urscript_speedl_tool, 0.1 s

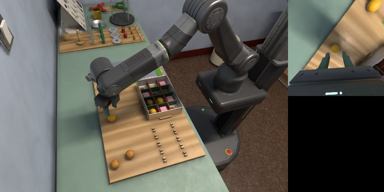R -123 650 461, 1 100 1, 48 -1 87, 41. Base. Camera 749, 2 77 64, 100 -3 0

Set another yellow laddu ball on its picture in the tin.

speedl(in_tool([0.002, -0.001, 0.003, 0.00, 0.00, 0.00]), a=5)
rq_move(160)
set_base([0.000, 0.000, 0.00])
